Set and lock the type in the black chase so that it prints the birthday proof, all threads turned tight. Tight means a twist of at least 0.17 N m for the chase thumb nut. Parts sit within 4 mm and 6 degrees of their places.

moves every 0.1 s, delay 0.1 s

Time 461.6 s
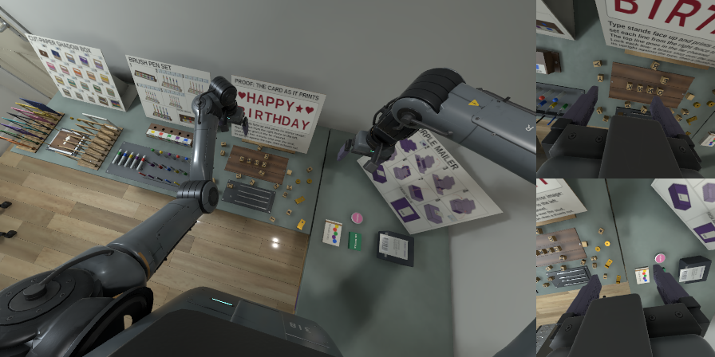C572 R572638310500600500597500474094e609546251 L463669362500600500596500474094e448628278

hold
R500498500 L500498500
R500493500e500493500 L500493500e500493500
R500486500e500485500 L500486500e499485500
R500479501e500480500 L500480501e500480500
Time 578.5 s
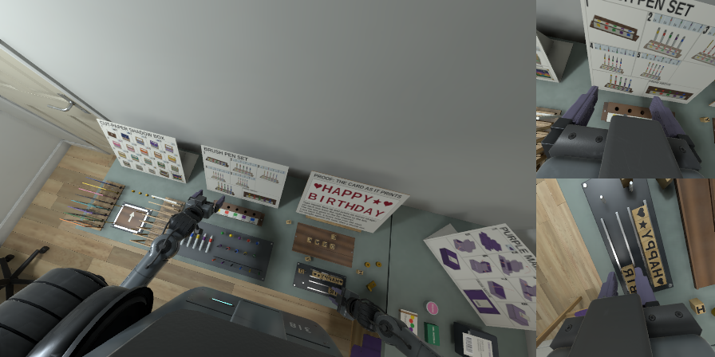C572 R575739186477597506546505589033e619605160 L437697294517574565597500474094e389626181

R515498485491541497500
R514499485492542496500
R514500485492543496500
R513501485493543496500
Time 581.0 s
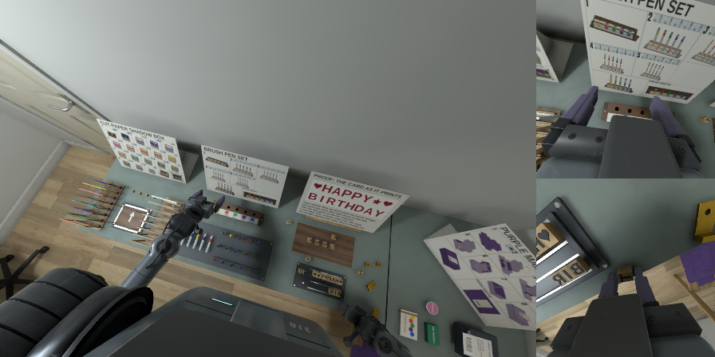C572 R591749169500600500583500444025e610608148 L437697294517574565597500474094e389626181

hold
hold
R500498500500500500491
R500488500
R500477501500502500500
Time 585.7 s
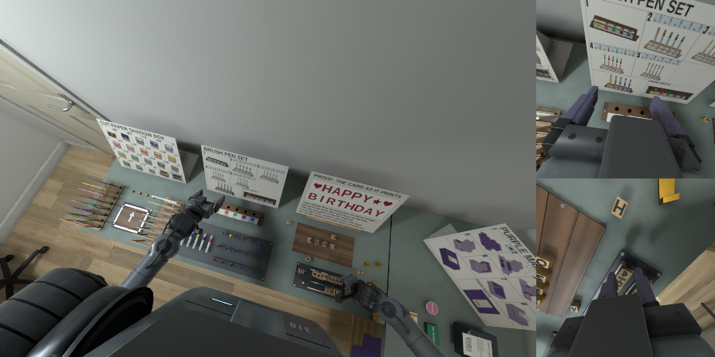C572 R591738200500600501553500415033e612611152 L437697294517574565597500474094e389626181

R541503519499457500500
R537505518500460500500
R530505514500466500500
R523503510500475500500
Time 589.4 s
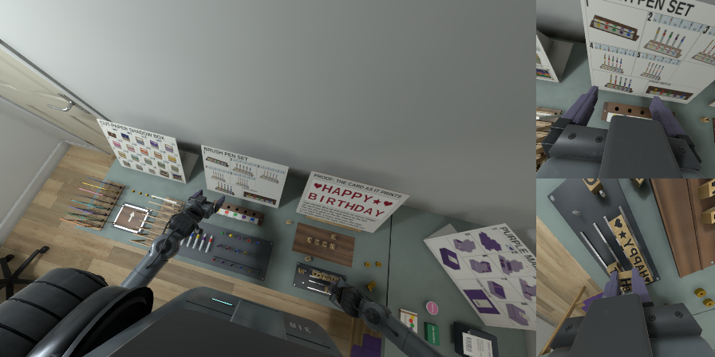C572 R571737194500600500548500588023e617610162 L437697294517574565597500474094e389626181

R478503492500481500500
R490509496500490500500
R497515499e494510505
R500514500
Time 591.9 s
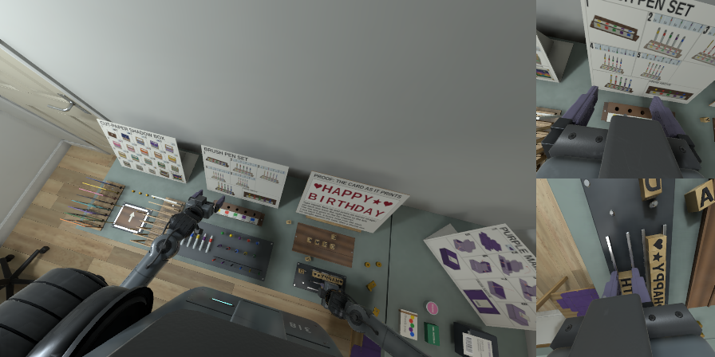C572 R565747191500600500525500597023e611619164 L437697294517574565597500474094e389626181

hold
R502501499499500499500
R500500500
hold
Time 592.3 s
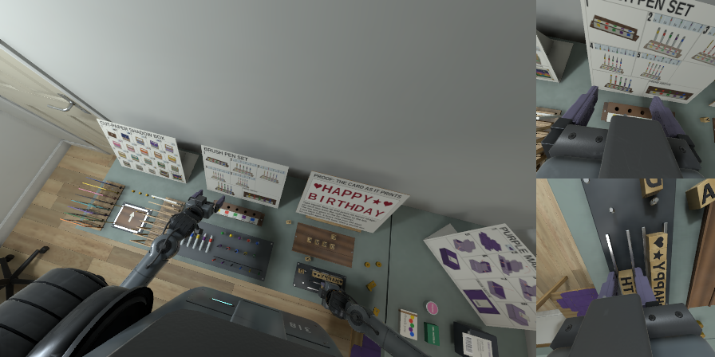C572 R565747190500600500525500597033e611619164 L437697294517574565597500474094e389626181

R499498500
R500489500
R500481500500502500500
R495484503500509500500
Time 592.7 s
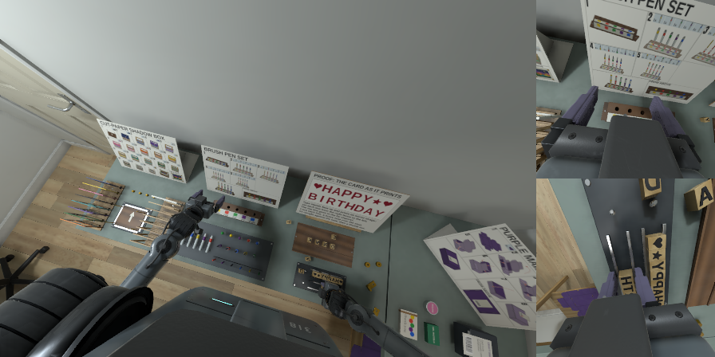C572 R565746191501600500525500597033e612618164 L437697294517574565597500474094e389626181

R488492507501519500500
R481497512501529500500
R477497513500536500500
R476498515500539500500
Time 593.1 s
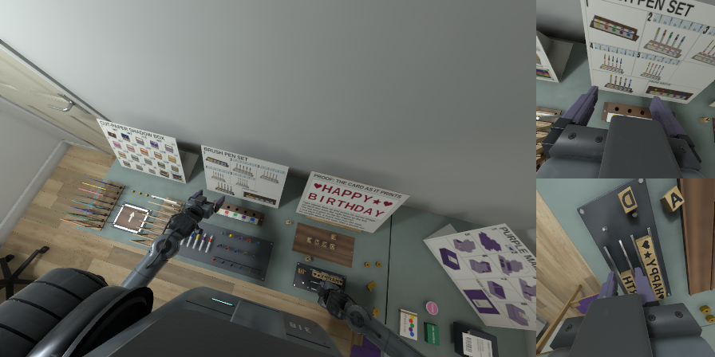C572 R560740193500600500551500586033e611618161 L437697294517574565597500474094e389626181

R475499514500540500500
R475499514500540500500
R476499514500540500500
R477499514500537500500
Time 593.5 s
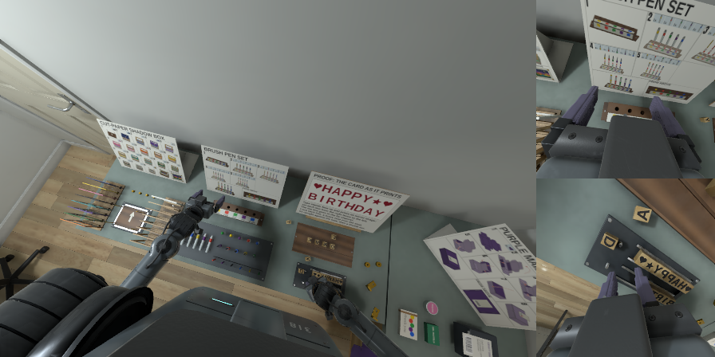C572 R549739200500600500591500542033e601625155 L437697294517574565597500474094e389626181

R479499512500533500500
R484499509501526500500
R489500506501518500500
R495503503500510500500
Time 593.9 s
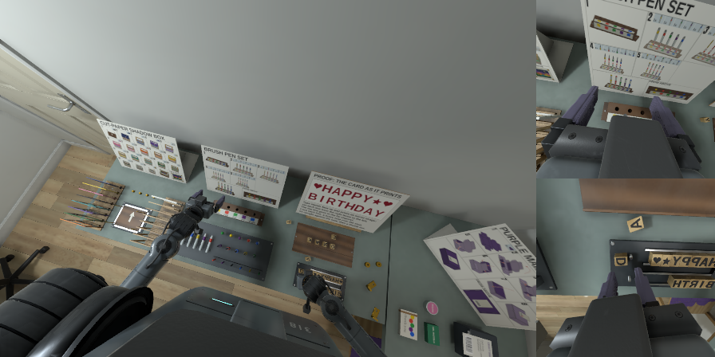C572 R541739205500600500600500497033e589630150 L437697294517574565597500474094e389627181

R499506502
R500506501
R500505500
R500503500
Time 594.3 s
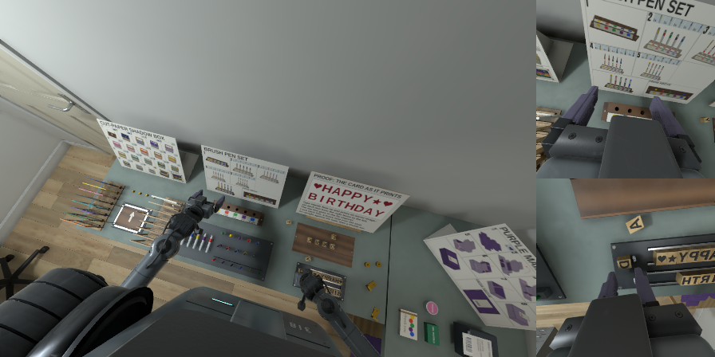C572 R539741206500600500599500484033e585632150 L437697294517574565597500474094e389627181

hold
hold
hold
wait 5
R501498505
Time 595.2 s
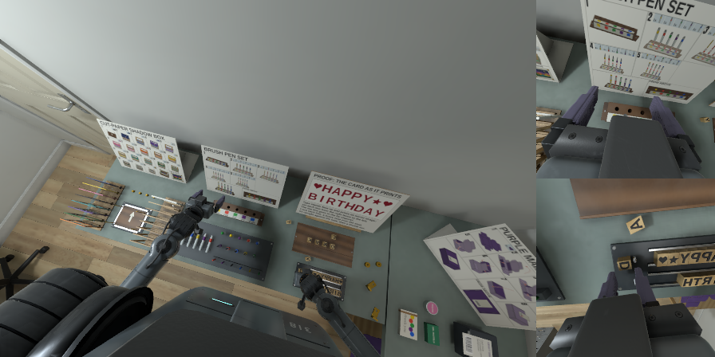C572 R539742206500600500599500484033e585632150 L437697294517574565597500474094e389626181

R502497510500501500500
R502502509
R501507503
R500509500
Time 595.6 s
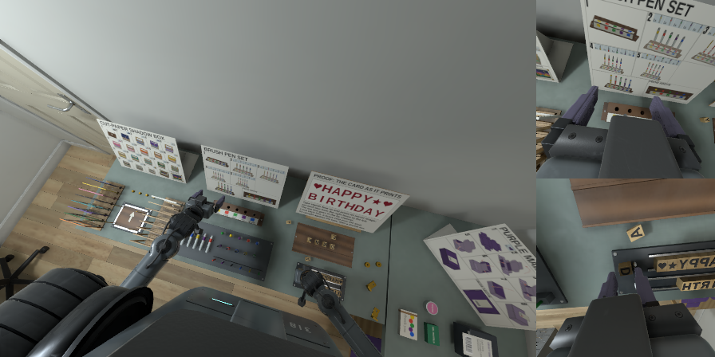C572 R540742209500600500599500483033e584633151 L437697294517574565597500474094e389626181

R500508500500500500484
hold
hold
hold
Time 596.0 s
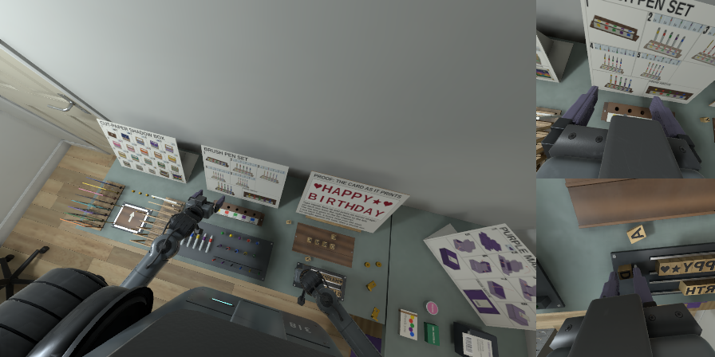C572 R540745209500600500599500483024e583634152 L437697294517574565597500474094e389626181

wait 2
R500498499500500500491
R500488500
R501478499500502500500
R505480496500511499500e505490488
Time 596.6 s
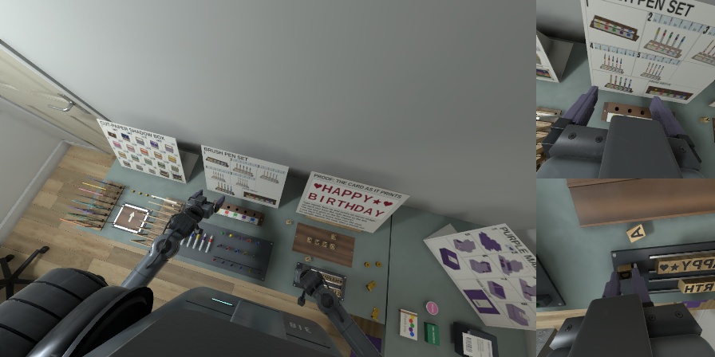C572 R539742209500600500599500483023e584633151 L437697294517574565597500474094e389626181

R508487493500521499500e498490483
R512492489500532500500e487489474
R516495485500541500500e477487469
R517498484500545500500e471487469
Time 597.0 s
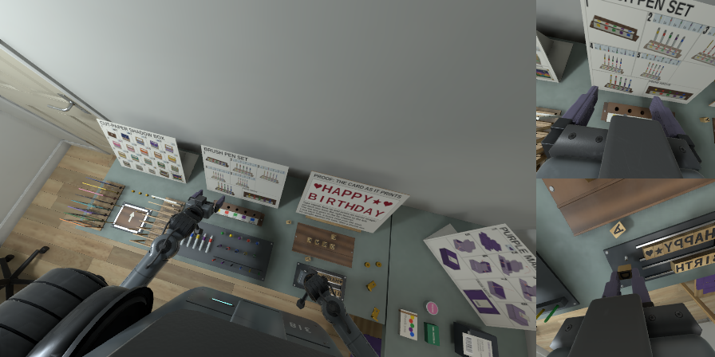C572 R542736207500600500592500461023e582629143 L437697294517574565597500474094e389627181

R517499485501545500500
R518501485500544499500
R518502484500544499500
R517502486500542499500
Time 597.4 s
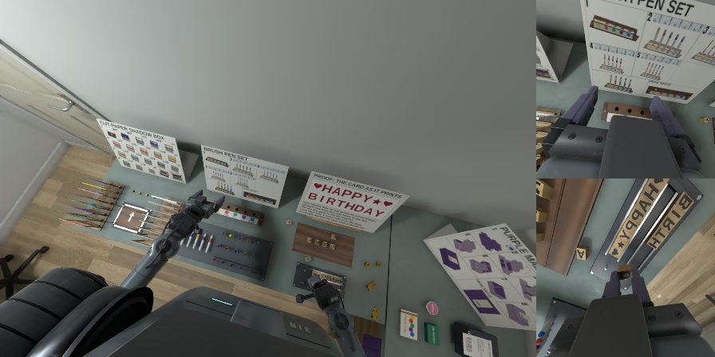C572 R553735199500600500539500408023e569623131 L439697294518574565596500474094e390627182

R515502486500537500500e462495492
R512501490500529500500e472496496
R508501493500520499500
R504508497500510499500
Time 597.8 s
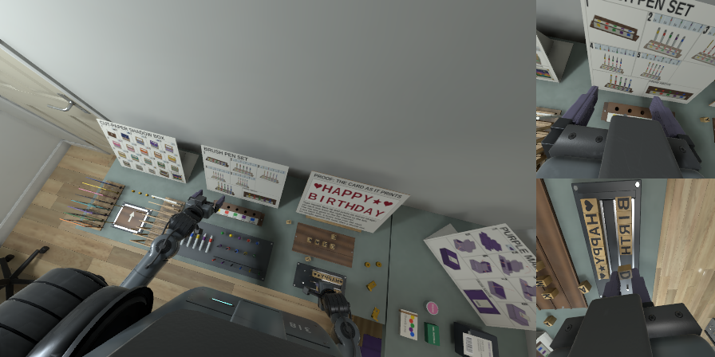C572 R559736194500600500488500401023e552621126 L439697295518574565597500474094e390627182

R501514499500503500500
R500513501
R500509500
R500505501
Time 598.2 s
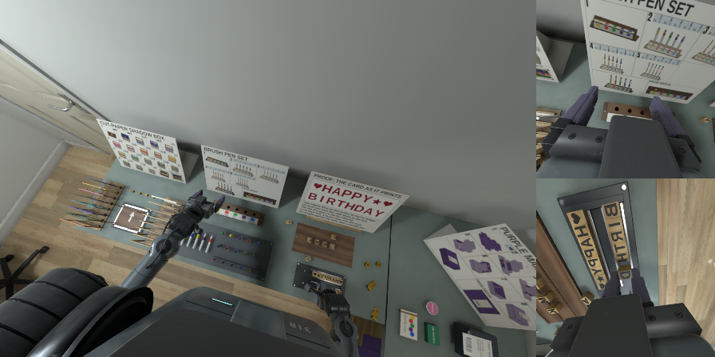C572 R559740192500600500475500403023e547623128 L437697294517574565597500474094e389626181

hold
hold
hold
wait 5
R501501500500500501500
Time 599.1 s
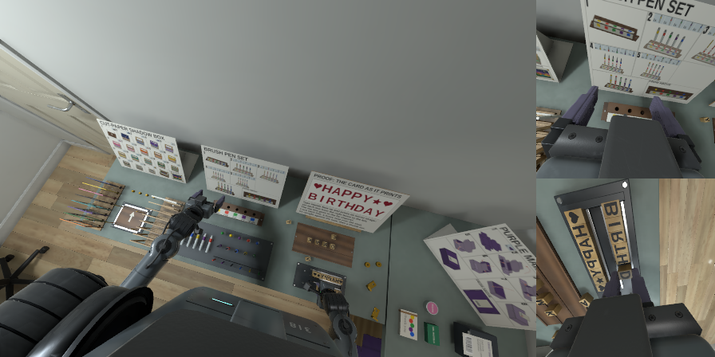C572 R559742193500600500475500403023e548624128 L437697294517574565597500474094e389626181

R501503500500501502500
R501505500
R501506500
R504505499
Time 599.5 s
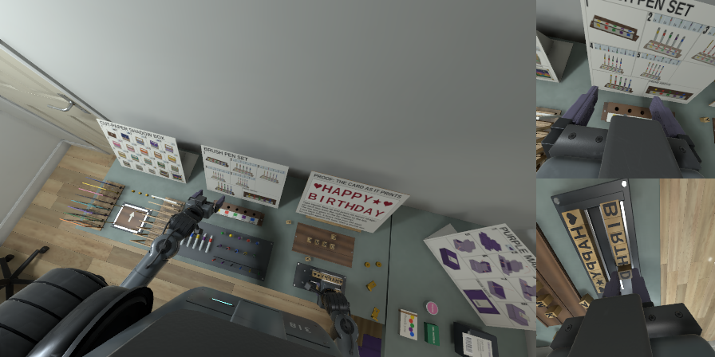C572 R559743193498600500474500403023e547624129 L437697294517574565597500474094e389626181

R506503499
hold
R501501499
hold
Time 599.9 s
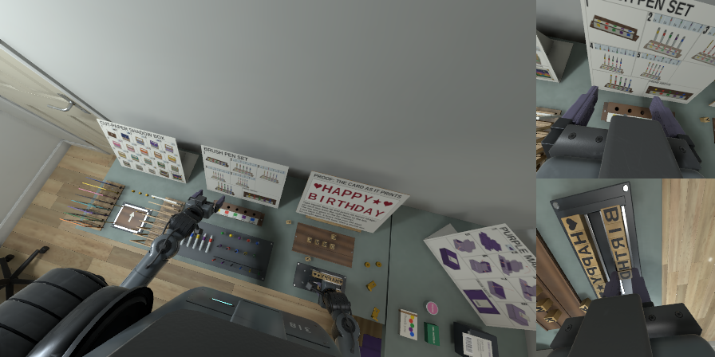C572 R561744192498600500474500403023e547625130 L437697294517574565597500474094e389626181

hold
R501500500500500500510
hold
hold
hold
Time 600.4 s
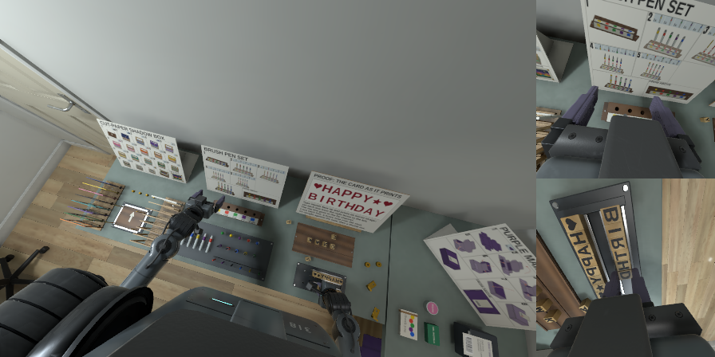C572 R561744192498600500474500403023e548625130 L437697294517574565597500474094e389626181

hold
hold
R500499500
R500493500
R499488501500498500500
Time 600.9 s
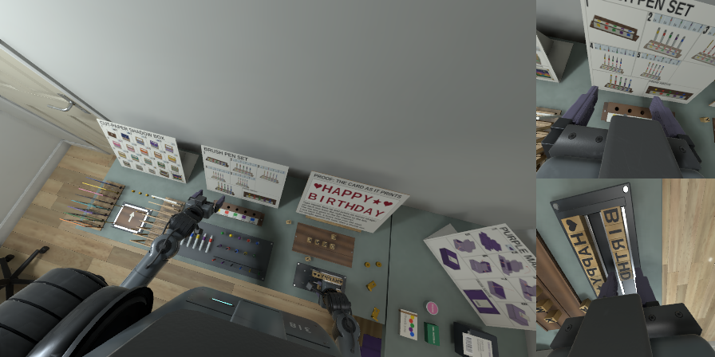C572 R561744192498600500474500403033e548625130 L437697294517574565597500474094e389626181

R498491505500490500500
R496495511501479500500e525501500
R494496518501468500500e537504505
R493496522500460499500e542506511
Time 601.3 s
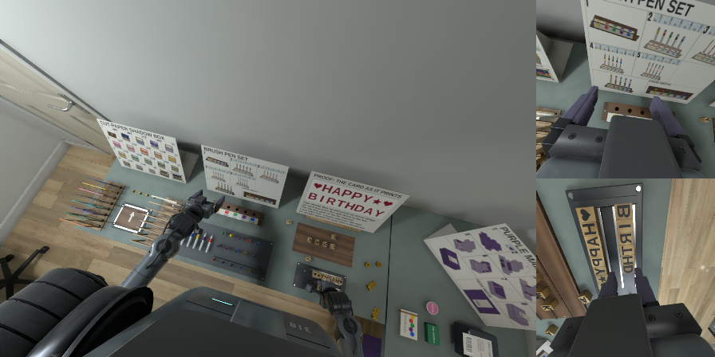C572 R560741194498600500485500401033e552624129 L437697294517574565597500474094e389627181

R491497524500457500500e542508517
R491499524501457500500
R492500524501457500500
R491500523500457500500
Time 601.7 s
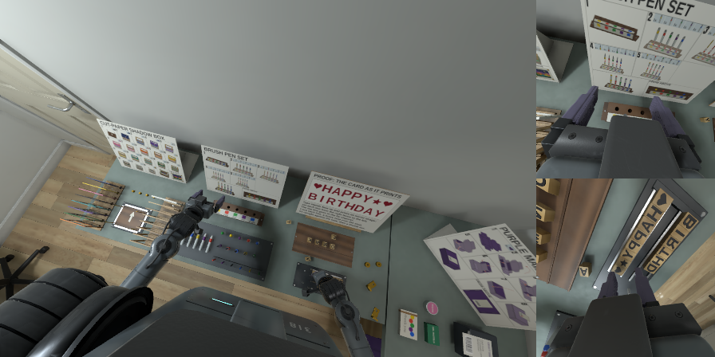C572 R557739203499600500544501410033e571627136 L437697294517574565597500474094e389626181

R491501523500457500500
R491502523500457500500
R492503522500459500500
R492503520500464500500
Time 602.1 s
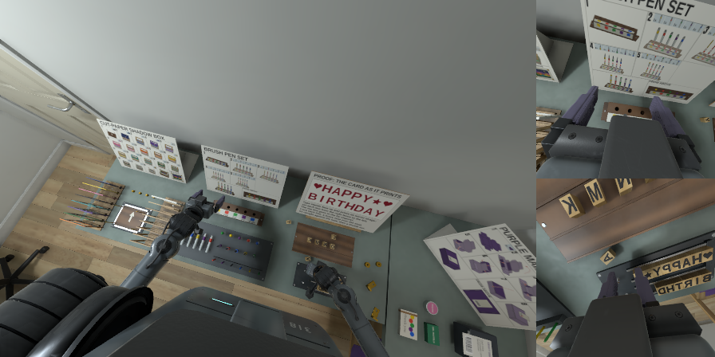C572 R553740214500600500590501457033e584632149 L437697294517574565597500474094e389626181

R494502515500472500500
R496501511500480500500
R498504505499490500500e505503512
R499506502e502503507
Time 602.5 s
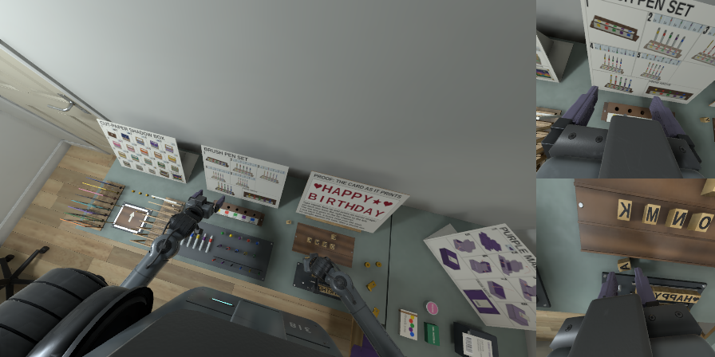C572 R550741222500600501600500509033e589635159 L437697294517574565597500474094e389627181

R500506501500500500500e499502503
R500506499
hold
hold
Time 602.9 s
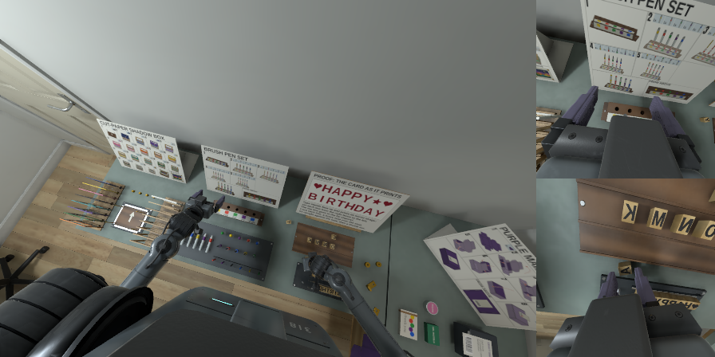C572 R549744222500600500599500512033e589636161 L437697294517574565597500474094e389626181

hold
R499507499
R499513498
R500512499
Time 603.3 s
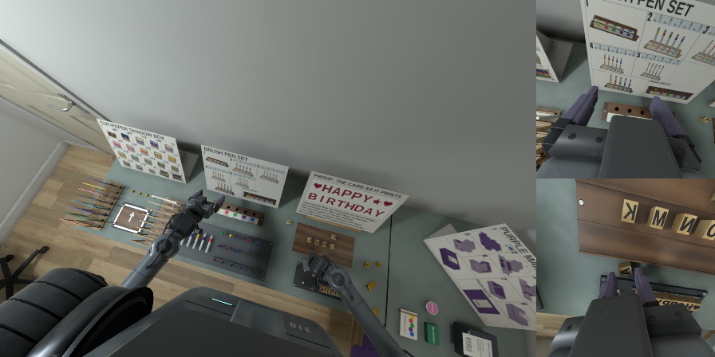C572 R549745222500600500599500512033e588636162 L437697294517574565597500474094e389626181

R500508500500500500484
hold
R500501500
hold
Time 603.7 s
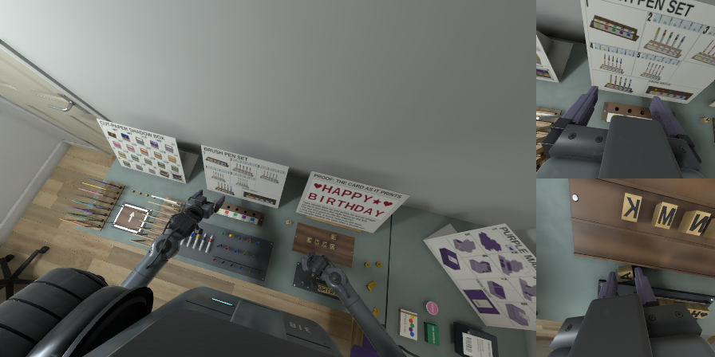C572 R549749222500600500599500512033e587637163 L437697294517574565597500474094e389626181

hold
hold
R500498500
R500488500
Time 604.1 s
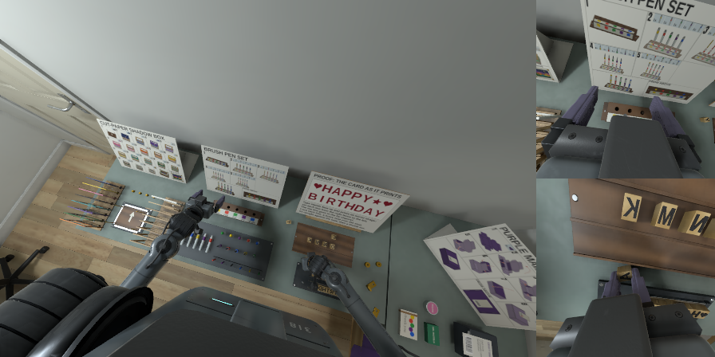C572 R549749222500600500599500511023e587637163 L437697294517574565597500474094e389626181

R500477499500502500500
R501475495500510500490
R502480489500521500500
R502488483500532500500
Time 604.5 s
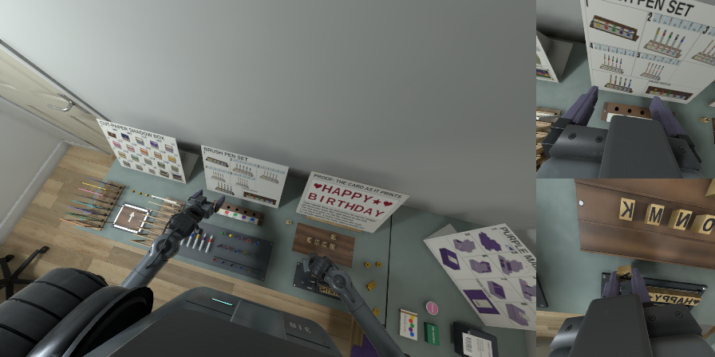C572 R549741221500600500600500505023e589635158 L437697294517574565597500474094e389626181

R503494480500539500500
R504497479500543500500e480490470
R504499478500544499500
R504500478501543499500
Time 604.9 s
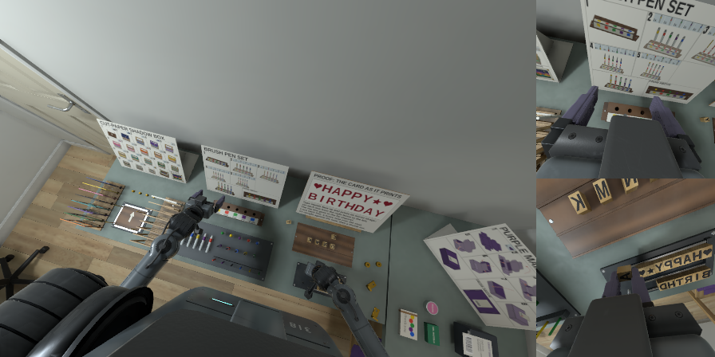C572 R551737214500600500591500458023e581631145 L437697294517574565597500474094e389626181

R503500478501543500500
R504501478500543500500
R504502479500542499500
R504503480500540499500e463491484
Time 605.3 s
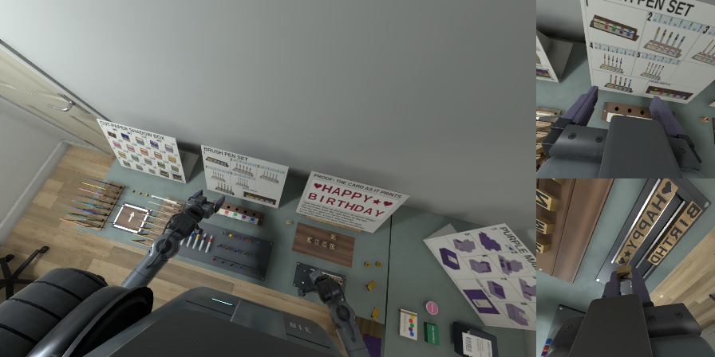C572 R553737203499600500537500407023e566626133 L437697294517574565597500474094e389626181

R503503481500537500500e465492489
R502501486500528500500
R501501490500519500500
R501507495500510499500
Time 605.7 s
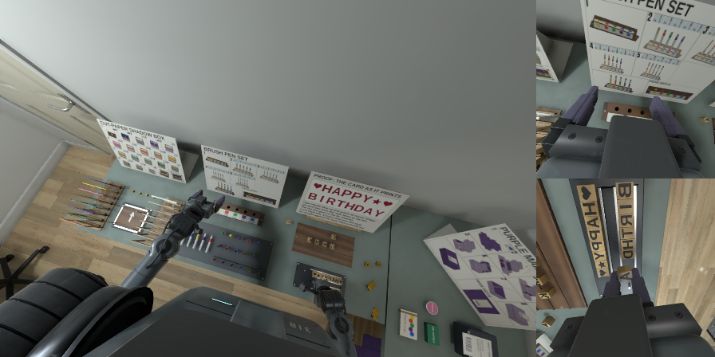C572 R554738195500600500483500401023e551623128 L437697294517574565597500474094e389626181

R501514499
R500513501
R500509500
hold
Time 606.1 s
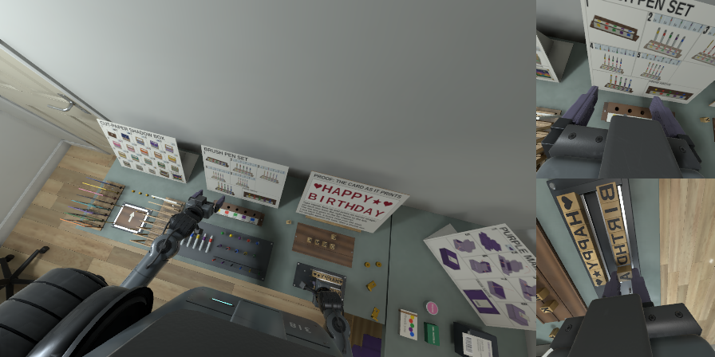C572 R554743194501600500474500403023e548624129 L437697294517574565597500474094e389627181

R500501500
hold
hold
R500502501500500501500
R499504501
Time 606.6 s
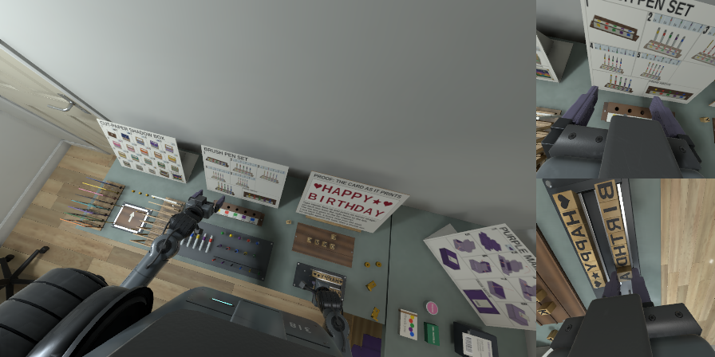C572 R554744194500600500475500403023e548625130 L437697294517574565597500474094e389626181

R499506501500500501500
R500507500
R504505499
R506503499
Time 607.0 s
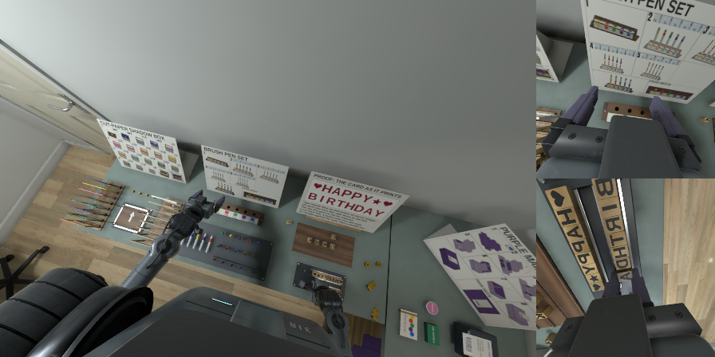C572 R554746194499600500475500403023e548626131 L437697294517574565597500474094e389626181

R504502499
hold
hold
R501501500500500500510
hold
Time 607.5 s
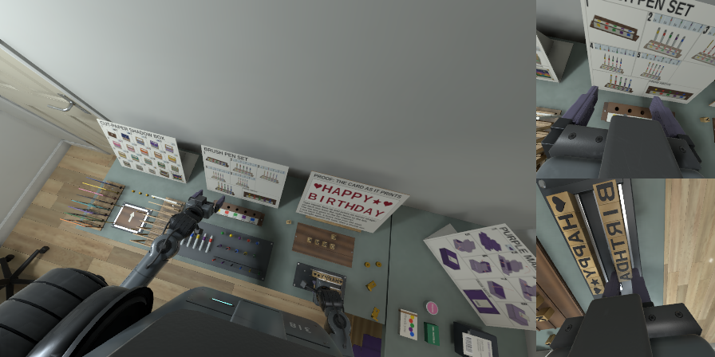C572 R556747194499600500475500403023e548627131 L437697294517574565597500474094e389627181

hold
hold
R500500500
hold
R500493500
